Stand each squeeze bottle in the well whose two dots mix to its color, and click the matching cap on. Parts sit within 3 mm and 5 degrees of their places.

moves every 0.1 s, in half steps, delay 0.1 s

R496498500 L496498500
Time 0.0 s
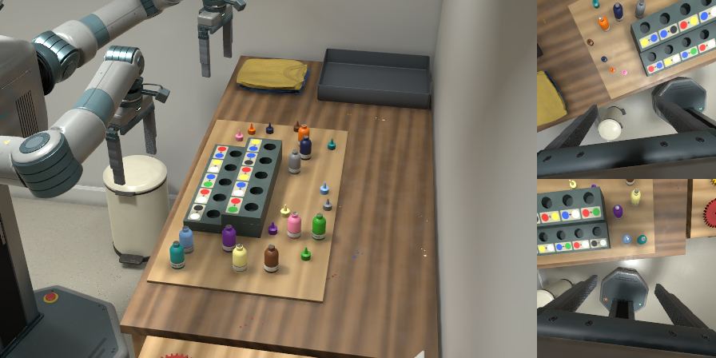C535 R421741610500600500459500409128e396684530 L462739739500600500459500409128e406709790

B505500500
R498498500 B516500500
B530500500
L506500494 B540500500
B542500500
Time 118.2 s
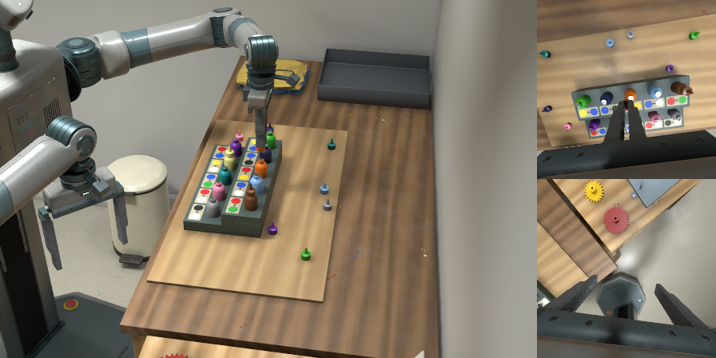C535 R409741533500600500417500445128e352693474 L494759662500600500483500401009e468710741

hold
hold
hold
hold
L498506502
L498516502
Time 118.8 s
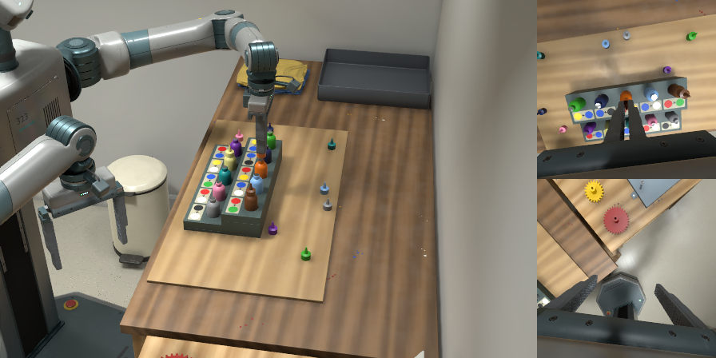C535 R409741533500600500417500445128e352693474 L494761659500600500483500401009e469710739

L498524502
L498528502
L498528502
L498526502
L498522502
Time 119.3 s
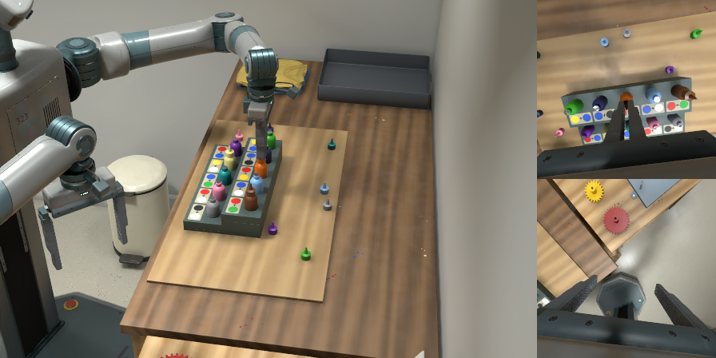C535 R409741533500600500417500445128e352693474 L494766660500600500483500401009e469713740

L498522500
hold
hold
hold
L498510502
L498500502500500502514
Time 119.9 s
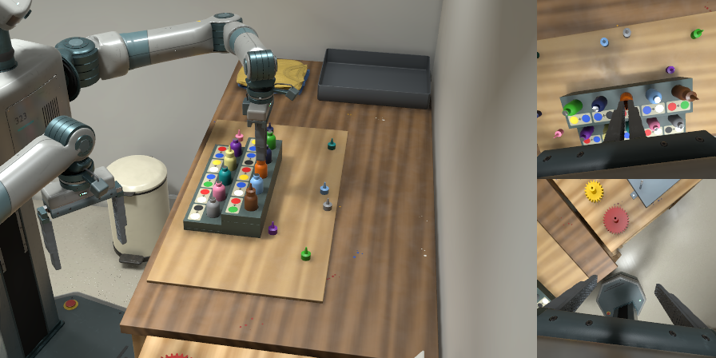C535 R409741533500600500417500445128e352693474 L494767660501600500483500401009e469713740

L498498502
L498498502500500500500
hold
L496492500
L498484500
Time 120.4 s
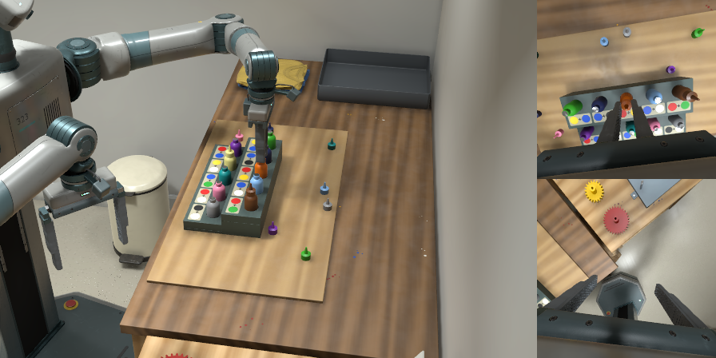C535 R409741533500600500417500445128e352693474 L494767660500600500483500401023e469713740

L500474498
L506460496
L517452493
L539468485
L566496477500500500503
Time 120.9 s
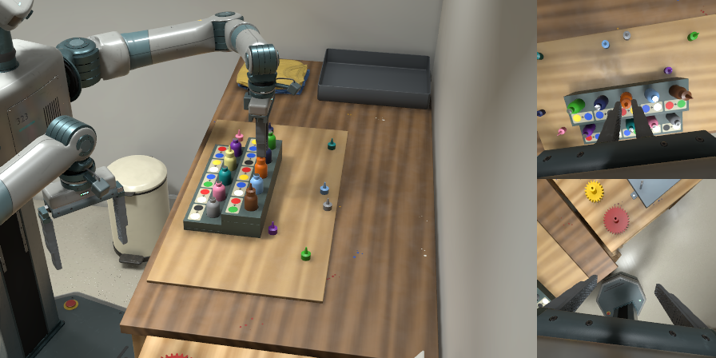C535 R409741533500600500417500445128e352693474 L495762659500600500483500401023e469711739

L588530470e528508444
L599554465
L603566465
L605572465
L605574465
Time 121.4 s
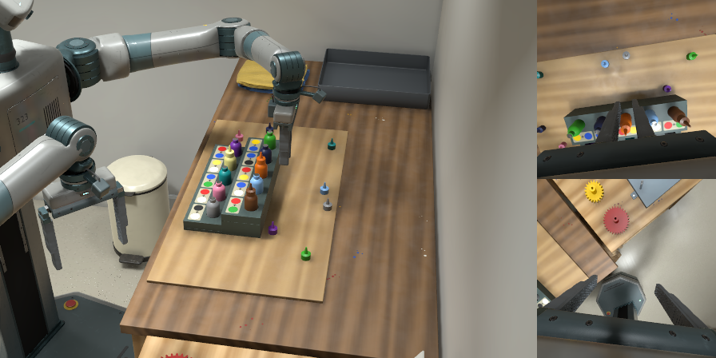C535 R409741533500600500417500445128e352693474 L512766653499600500483500401026e474713729

L605574465500500498503
L599570467
L588562472
L566548479500500496500
L545532485
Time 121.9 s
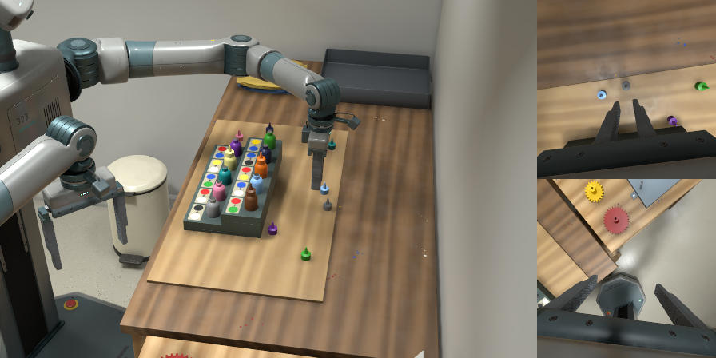C535 R409741533500600500417500445128e352693474 L532781646498600500483500401029e479719713

L525518492
hold
hold
hold
hold
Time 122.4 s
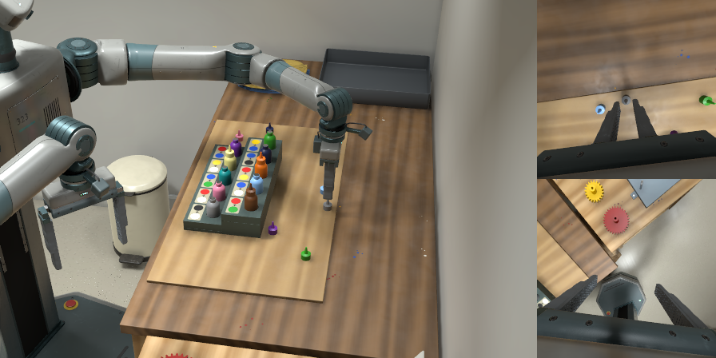C535 R409741533500600500417500445128e352693474 L539785644500600500483500401029e480721707

L498504502e500500496
L498514502e500500496
L498528502
L498538500
L498538500
L498530500
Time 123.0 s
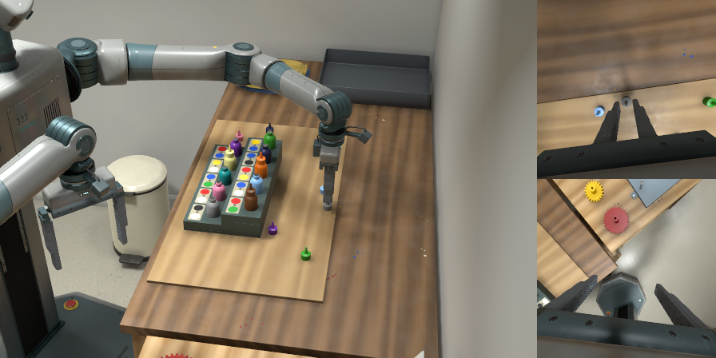C535 R409741533500600500417500445128e352693474 L539789644500600500483500401029e480721707

L498518500
hold
hold
L498498502500500500479
hold
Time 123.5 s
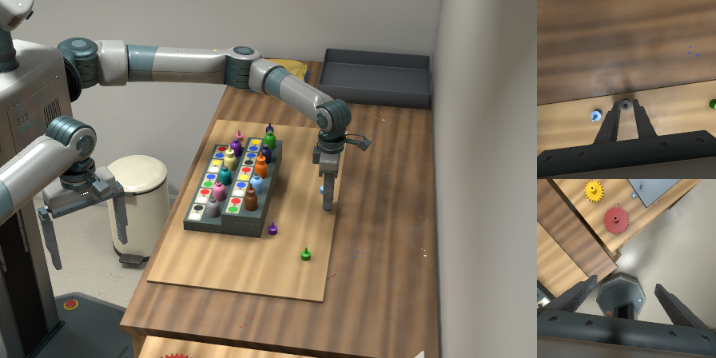C535 R409741533500600500417500445128e352693474 L539793644500600500483500401026e480724707

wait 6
L498498502
hold
hold
L496486502
L492470499
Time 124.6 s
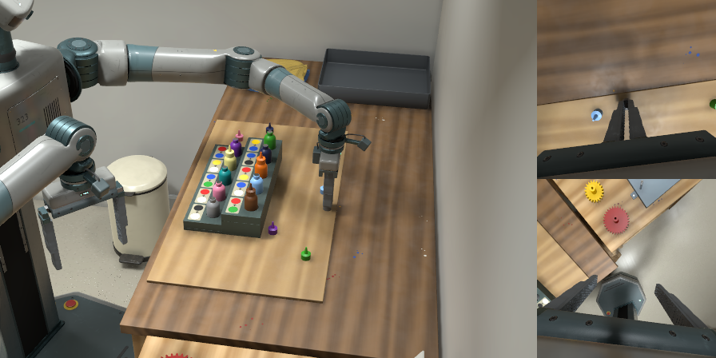C535 R409741533500600500417500445128e352693474 L538793644500600500483500401009e480724707

L478442496
L459420491
L429408485
L405408481
L387418478e494466534
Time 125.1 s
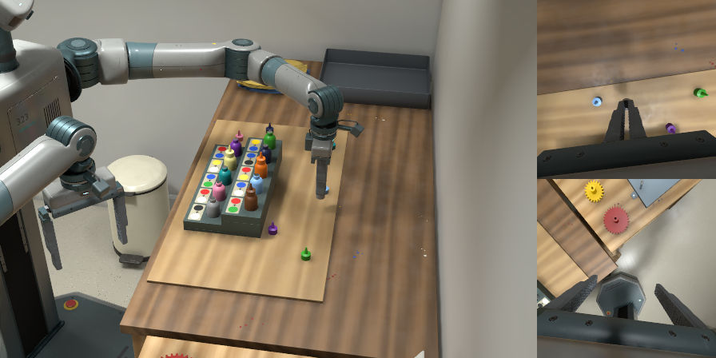C535 R409741533500600500417500445128e352693474 L531781643501600500483500401009e480719710

L375428477
L369436475
L364444472
L362450472
L362454472
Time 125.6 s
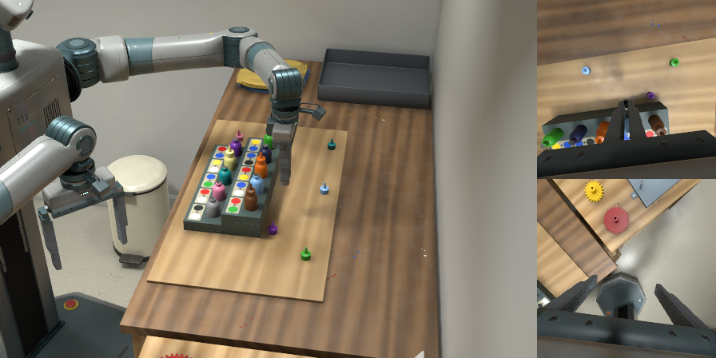C535 R409741533500600500417500445128e352693474 L507767638501600500483500401009e478714717

L360458474
L358464472
L358476472e510488475
L360492472e508492469
L377522475e508506467
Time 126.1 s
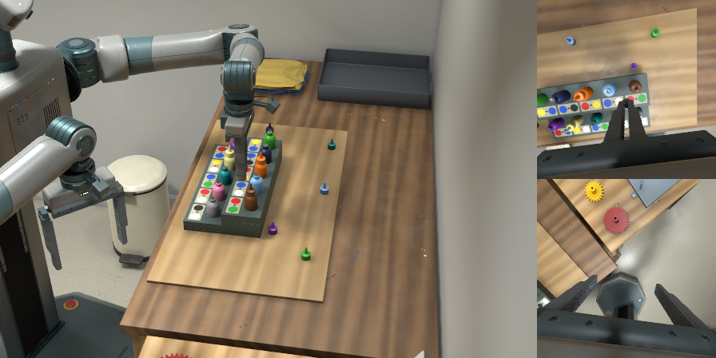C535 R409741533500600500417500445128e352693474 L479760632501600500483500401009e479711716

L399546481
L435556487
L462550493
L484532499
hold
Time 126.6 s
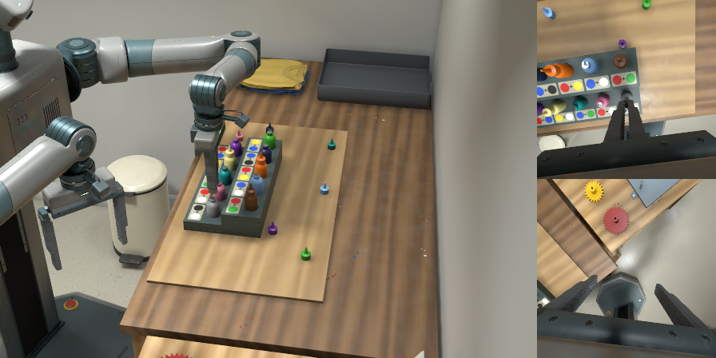C535 R409741533500600500417500445128e352693474 L464768629500600500483500401009e480714711

hold
hold
hold
L498506502
L498516502
L498526502
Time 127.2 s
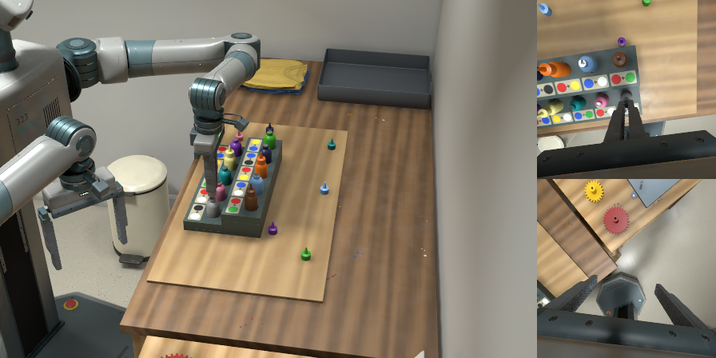C535 R409741533500600500417500445128e352693474 L463770629500600500483500401009e480715711

L498530502
L500528502
L500524502
L500522502
L498520502
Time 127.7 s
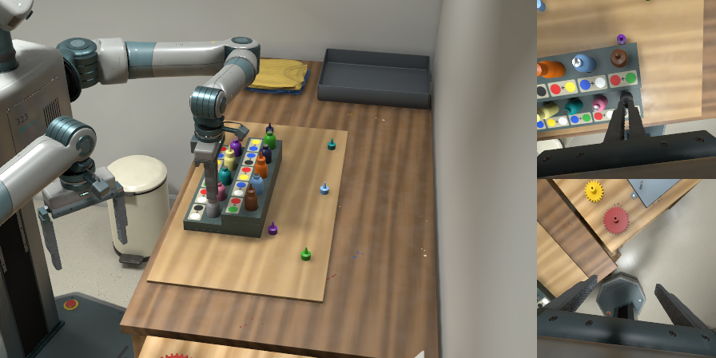C535 R409741533500600500417500445128e352693474 L463775629500600500483500402009e480719711

L498522502
hold
hold
L498520502
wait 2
L498510502
L498500502500500500513
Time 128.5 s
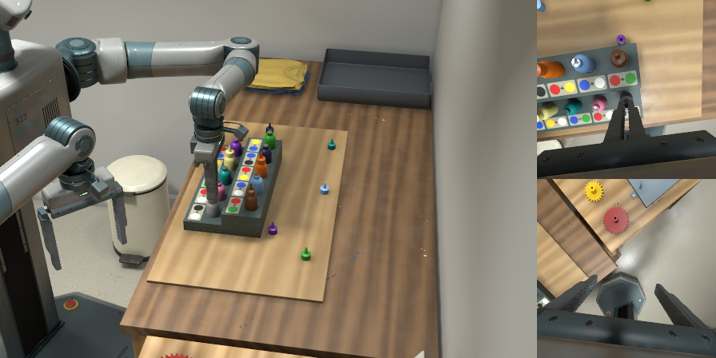C535 R409741533500600500417500445128e352693474 L463776629501600500483500401009e480719711

L498498502
hold
hold
L498496504
L498488502
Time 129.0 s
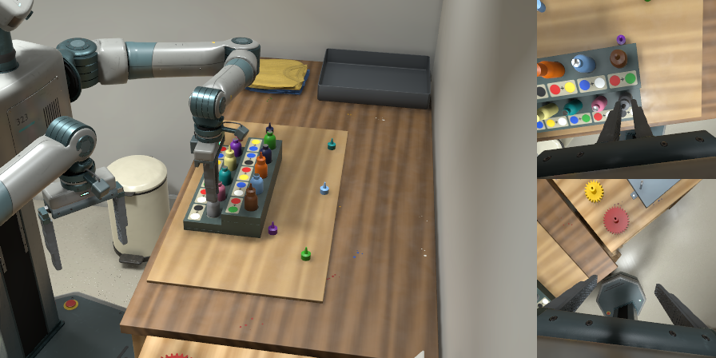C535 R409741533500600500417500445128e352693474 L463775628500600500483500401022e480719711

L500474500
L506446494
L519424489
L542414475
Re502502500 L567420461500500500503e509442465
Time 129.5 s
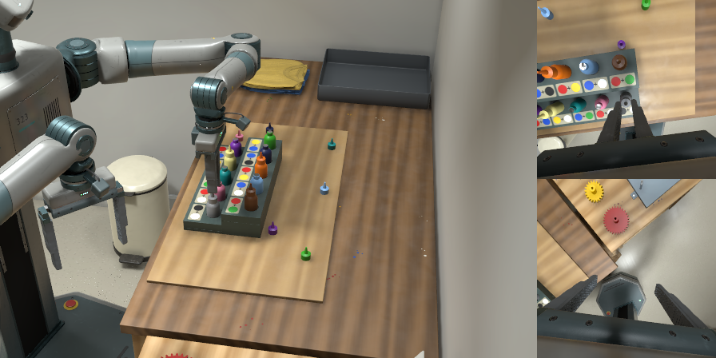C535 R409741533500600500417500445128e352693474 L465767628501600500483500401022e480715710

L590442448e509454455
L607468439500500500500e508466444
L613496436
L615516434500500500503
L615526434
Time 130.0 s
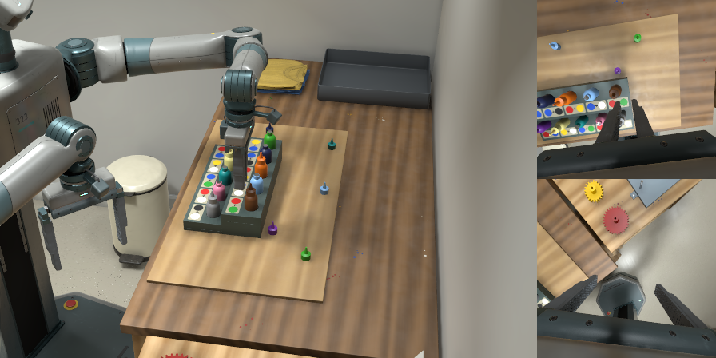C535 R409741533500600500417500445128e352693474 L486759615499600500483500402028e482707698

L613536436
L611546438
L609554440
L604564441e498522412
L598574445
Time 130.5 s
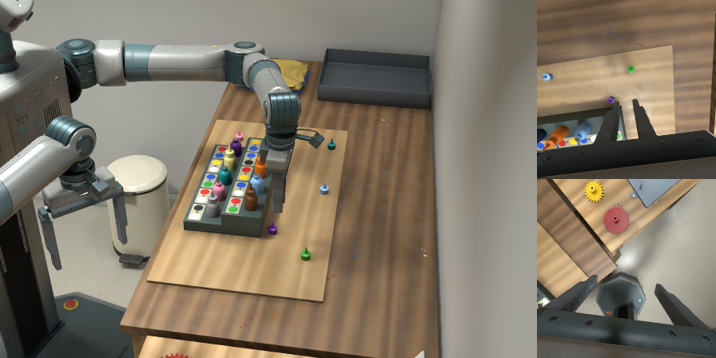C535 R409741533500600500417500445128e352693474 L507767603498600500483500401028e483710685

L581582456
L563586466498500496500
L537576481
L521558491
L508534499
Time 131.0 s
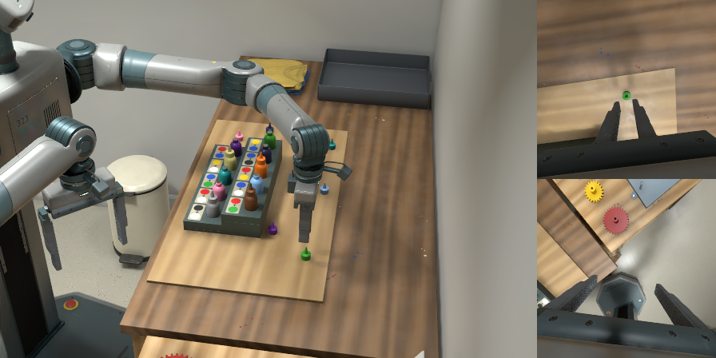C535 R409741533500600500417500445128e352693474 L521783595499600500483500401028e482718671

hold
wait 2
L498500502
hold
hold
L498504502
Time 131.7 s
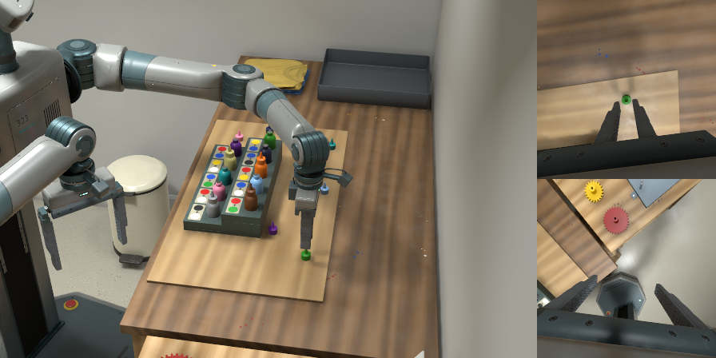C535 R409741533500600500417500445128e352693474 L521785595500600500483500401028e481719671

L498514502
L498528502
L498540502
L500538502
L500530502
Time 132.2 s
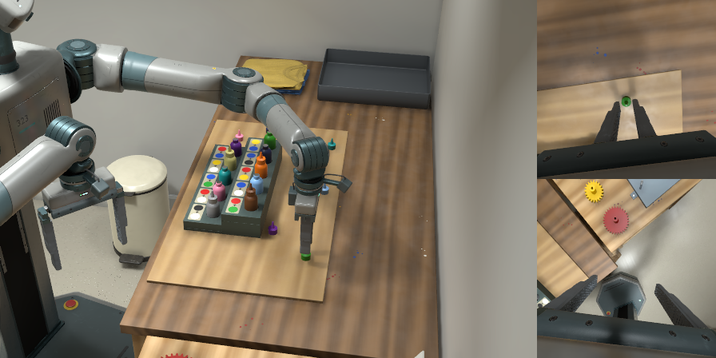C535 R409741533500600500417500445128e352693474 L521790595500600500483500401028e481721670

L498516502
hold
hold
L500500502500500500480
hold
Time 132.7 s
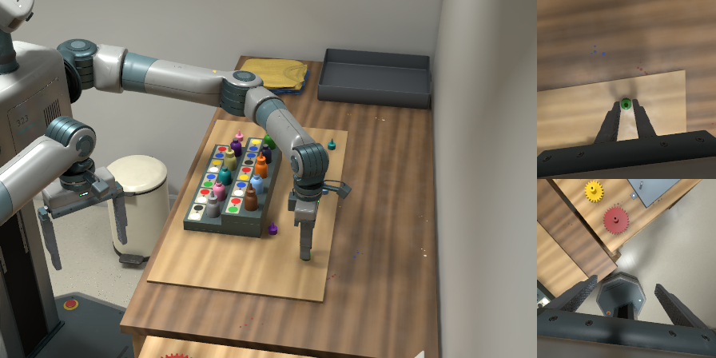C535 R409741533500600500417500445128e352693474 L521793595500600500483500401027e481723670

hold
hold
L498498504
L498498504500500500497
L498498504500500500506
hold
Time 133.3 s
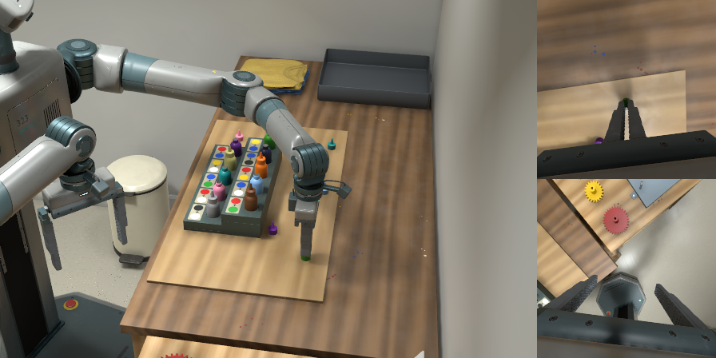C535 R409741533500600500417500445128e352693474 L521793595500600500483500401008e481723670

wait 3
L497488508
L495478518
L489466543
L483460569e509476573
L479454599e509474603
L476452617
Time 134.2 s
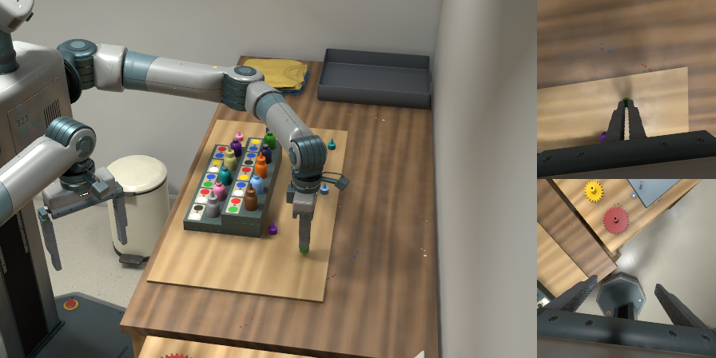C535 R409741533500600500417500445128e352693474 L520789600500600500483500402009e482722677

L473452626
L471452630
L471450630
L471450630
L471450630
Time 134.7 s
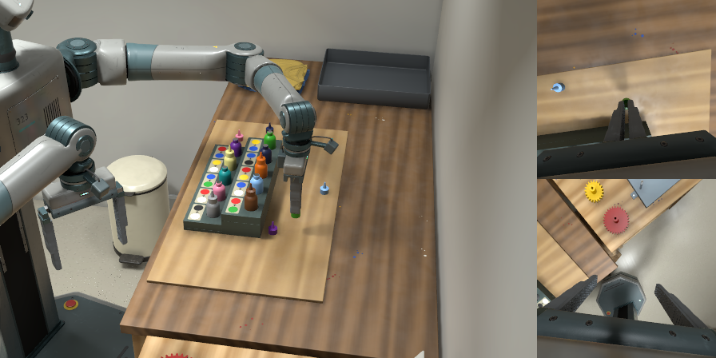C535 R409741533500600500417500445128e352693474 L515780624501600500483500402009e481717703

L471450630
L471450630e464474614
L471450630
L471450628
L471450628
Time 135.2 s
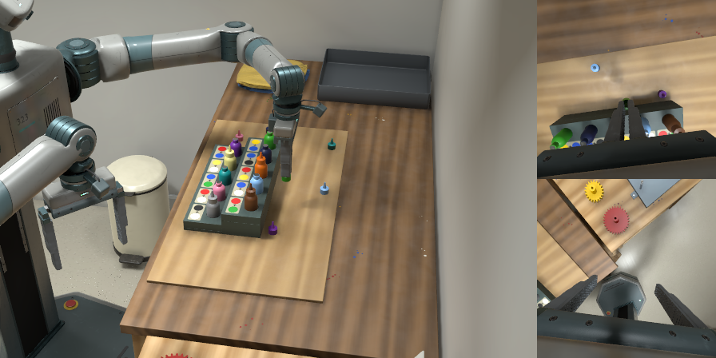C535 R409741533500600500417500445128e352693474 L510770650500600500483500402009e475712727

L471450628
L471452628
L471452628
L471458628
L473472618
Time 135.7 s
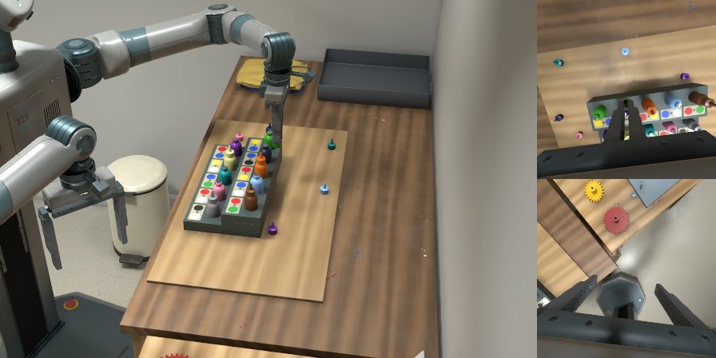C535 R409741534500600500417500445128e352693474 L504761676500600500483500402009e463709749

L474492604e439496570
L481510573e454496549
L489522543e472502530
hold
L498510506
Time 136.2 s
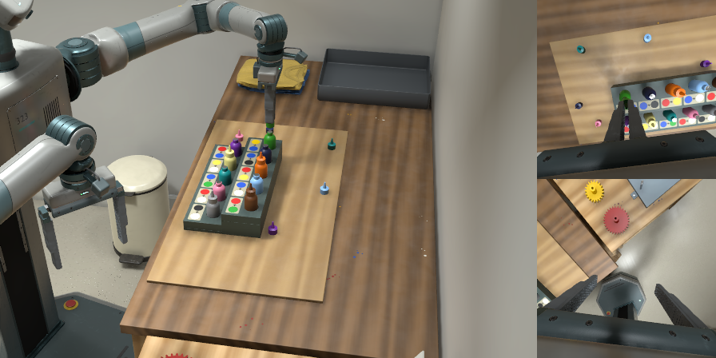C535 R409741534500600500417500445128e352693474 L500759695500600500483500402009e451708762

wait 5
L498498498
hold
hold
hold
L498508498
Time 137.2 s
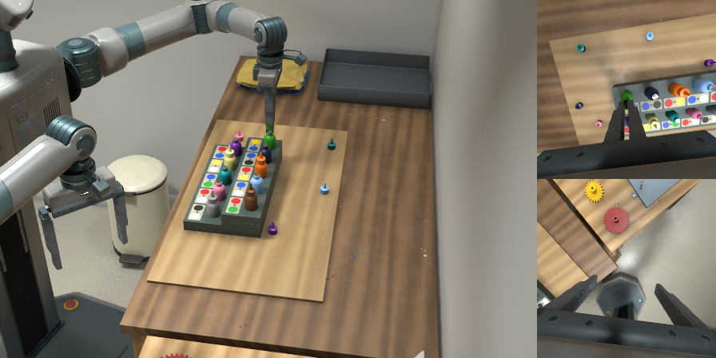C535 R409741534500600500417500445128e352693474 L500761695500600500483500402009e451709763

L498516498
L498526498
L498528500
L498528500
L498524500
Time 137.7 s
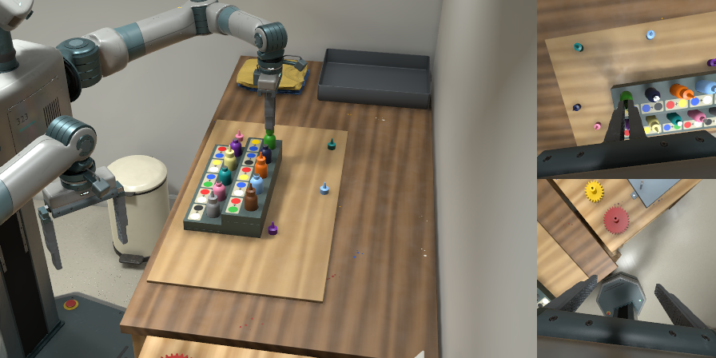C535 R409741534500600500417500445128e352693474 L500765695500600500483500402009e451710763

L496522500
L496522500
L496524500500500500500
hold
hold
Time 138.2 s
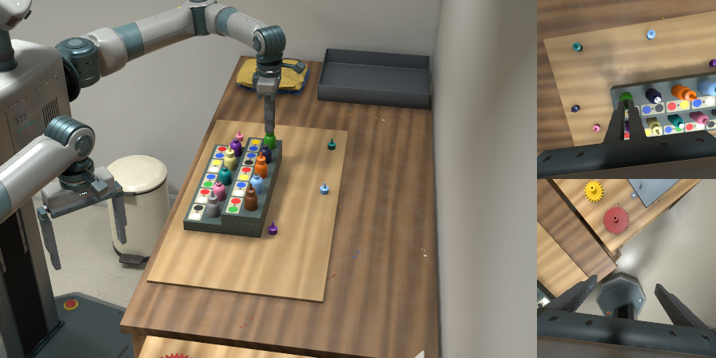C535 R409741533500600500417500445128e352693474 L500767695501600500483500401009e450711763

hold
L498510500
L498500502500500502514
L498498502
hold
hold
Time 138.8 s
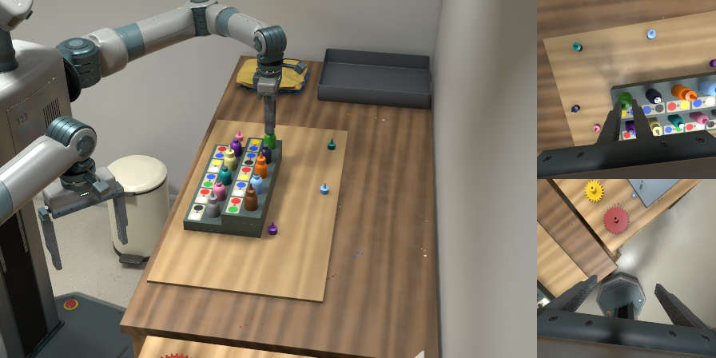C535 R409741533500600500417500445128e352693474 L500767695500600500483500401023e450711763

L496496500
L496486500
L498472500
L508456505
L521450512
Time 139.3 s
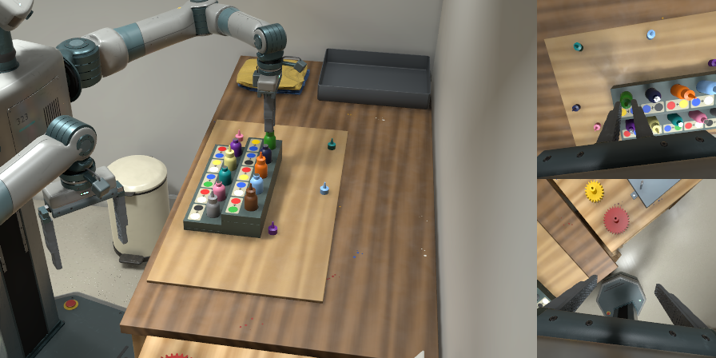C535 R409741534500600500417500445128e352693474 L500765695500600500483500401023e450710763

L550468526
L575498540500500500503
L597530551
L606552558
L610562560e528514470
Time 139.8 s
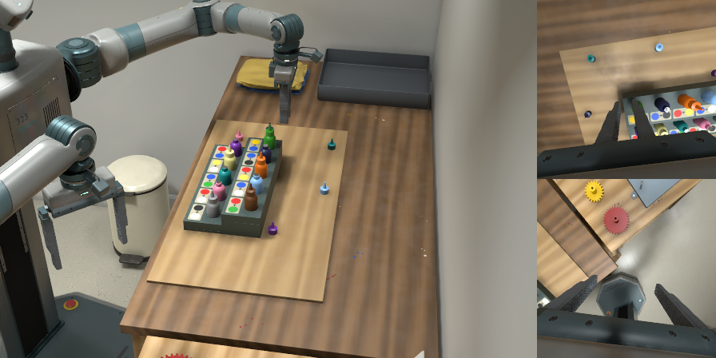C535 R409741534500600500417500445128e352693474 L513762702499600499483499401026e453710761

L610566562e533512464
L610566560
L610568560502500496503
L604566556
L593562551
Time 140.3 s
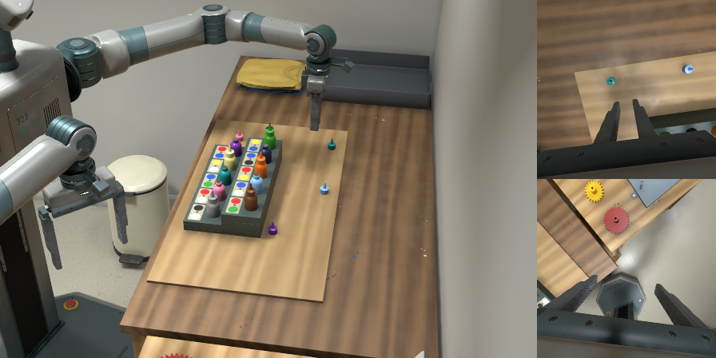C535 R409741534500600500417500445128e352693474 L535776713499600499483499401029e459713754

L568552537
L542542525
hold
L506512504
L500502500
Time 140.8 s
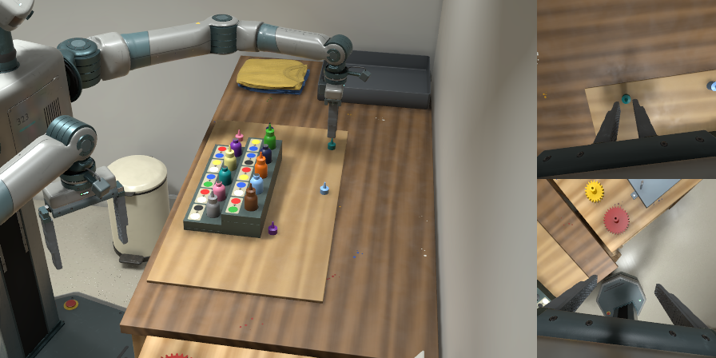C535 R409741534500600500417500445128e352693474 L547785720500600500483500401029e465717745

hold
hold
L498504500500500500500
L498512500
L498528498
L498538498
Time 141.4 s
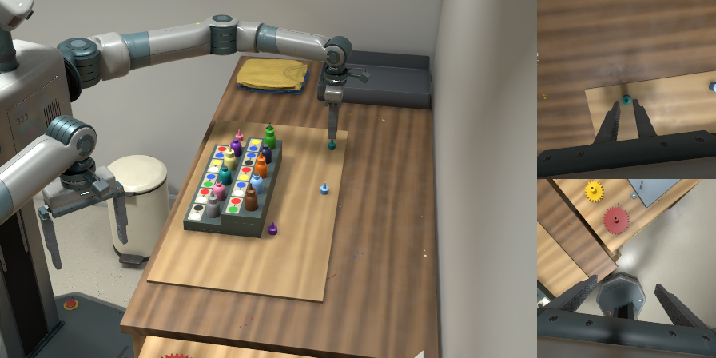C535 R409741534500600500417500445128e352693474 L547786720500600500483500401029e465717745

L498538498
L498530500
hold
hold
L498500500
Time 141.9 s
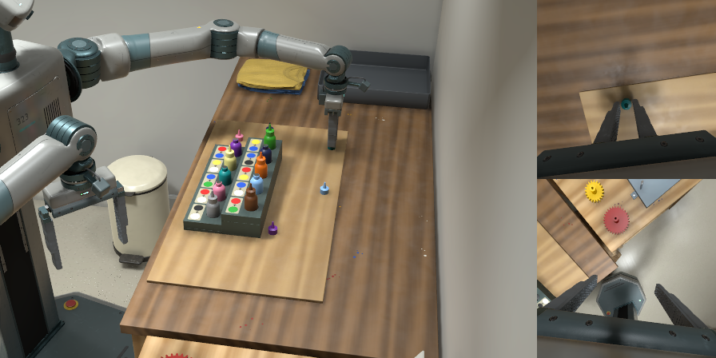C535 R409741534500600500417500445128e352693474 L547793720500600500483500401029e465720744

L498498500500500500479
hold
hold
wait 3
L496486500
L494470498
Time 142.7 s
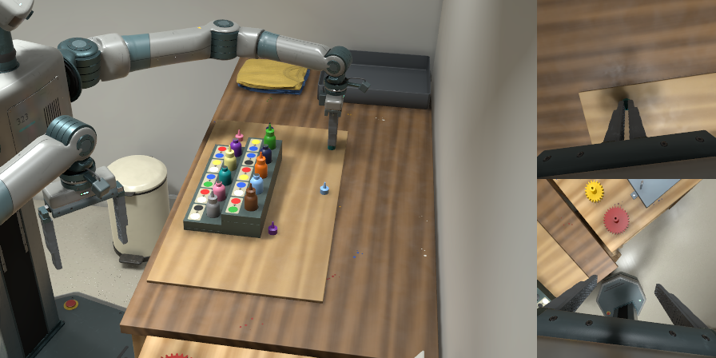C535 R409741534500600500417500445128e352693474 L547793720500600500483500401009e466720744

L483442489
L468418478e486466521
L445404460e480460533
L425402449
L408410437
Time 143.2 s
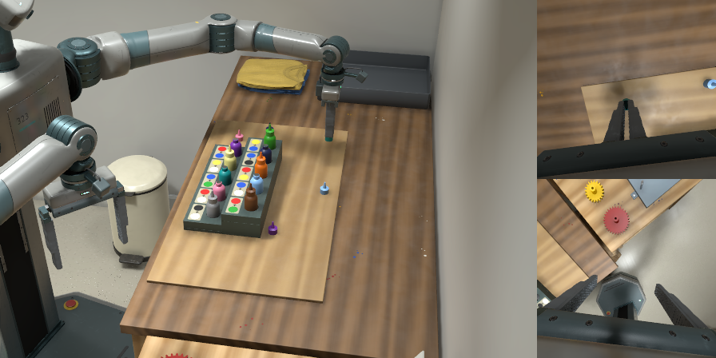C535 R409741534500600500417500445128e352693474 L544783717500600500483500401009e463716748

L399420431
L391432424
L389440422
L385446420
L386450418
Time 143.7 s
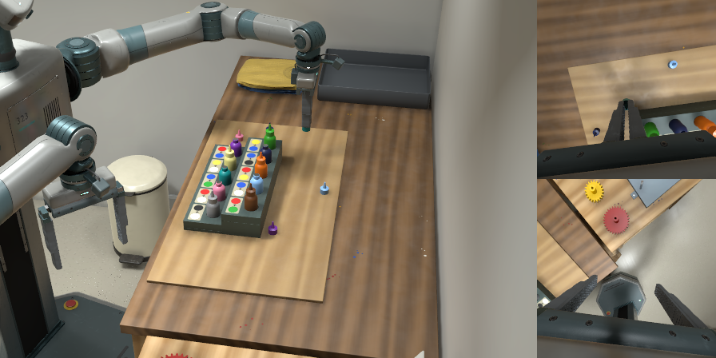C535 R409741534500600500417500445128e352693474 L524767703501600500483501401009e457711756

L384452417e496482502
L384454417
L382458417
L380464417
L380472415
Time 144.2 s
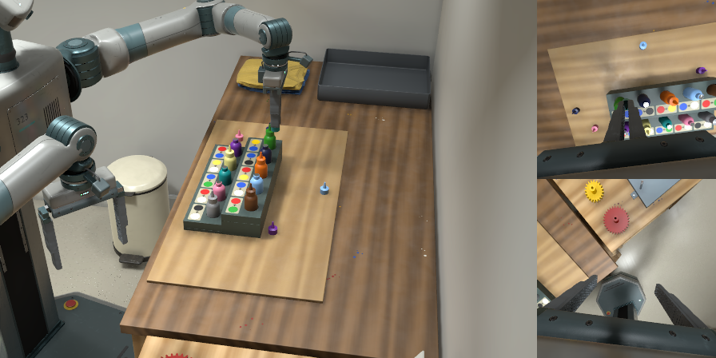C535 R409741534500600500417500445128e352693474 L502758687501600500483501401009e456708757

L380484415
L382506415
L387528420
L407556433
L429574451e522526474
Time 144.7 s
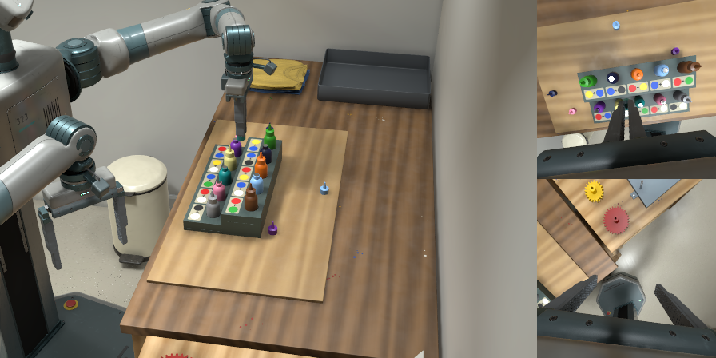C535 R409741533500600500417500445128e352693474 L479756670501600500483501401009e461707751

L456574471e513522485
L475560486e505518492
L488534495e502512496
Le500508496
hold
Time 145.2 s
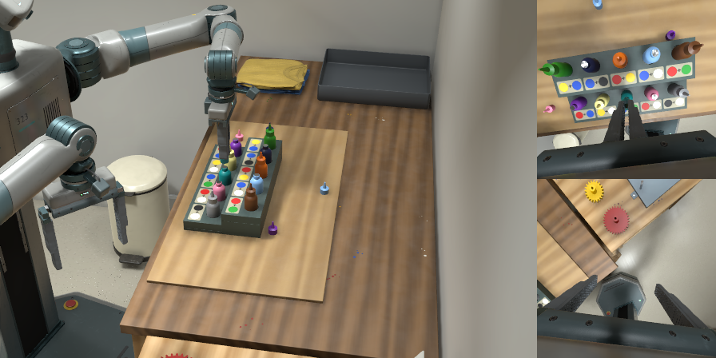C535 R409741534500600500417500445128e352693474 L470769664500600500483500401009e463711748

hold
L498500500
hold
L498504500
L498510500
